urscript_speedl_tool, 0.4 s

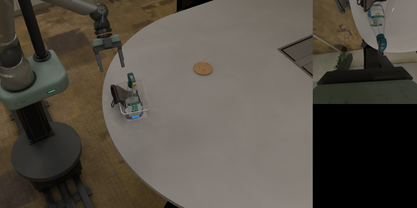R -185 1002 1086, 22 75 -63, 94 2 35, 77. Base. Camera 1305, 0 75 66, 100 1 0

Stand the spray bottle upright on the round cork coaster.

speedl(in_tool([0.042, 0.142, -0.001, 0.02, -0.31, 0.07]), a=5)
rq_move(77)
set_base([0.000, 0.000, 0.000])
